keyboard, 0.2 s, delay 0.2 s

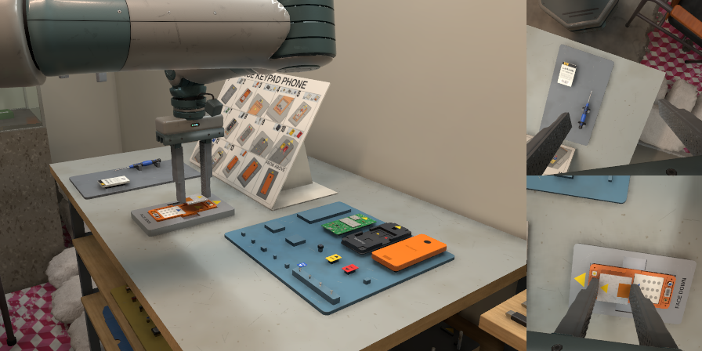R -145 355 904, 0 100 -1, -84 0 -55, 46. L -454 144 1176, 0 100 0, -87 0 50, 128. Base. Camera 402, 0 33 94, 100 0 0

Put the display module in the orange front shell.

R> x2
